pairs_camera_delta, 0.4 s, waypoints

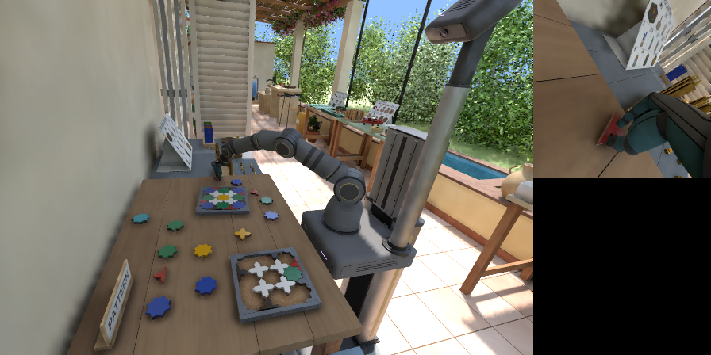R -243 2 1223, -6 90 43, -54 -40 74, 5, tips 12 27 105, 13 54 106, 6 36 62. Base. Camera 561, 7 -90 -43

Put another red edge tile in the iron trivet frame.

position x=+4 y=-16 z=-19 rotation rx=+0.0 ry=+0.2 rz=+0.1 grip=-5 thumb thumb_x=+1 thumb_y=+7 thumb_z=-2 index index_x=+1 index_y=-7 index_z=-2 middle middle_x=+0 middle_y=+0 middle_z=-5
